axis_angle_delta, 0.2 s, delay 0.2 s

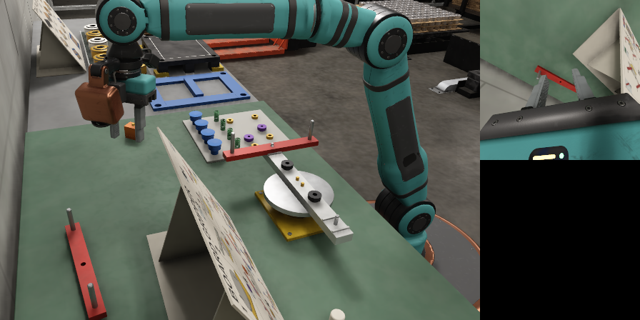R 859 -42 214, 7 9 -99, -81 59 0, 44. Base. Camera 942 716 632, -34 -77 -54, -92 38 4

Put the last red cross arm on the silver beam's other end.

position: 9.4 1.4 -6.7; rotation: 0.11 -0.06 0.99 24.9
base: 0.0 0.0 0.0
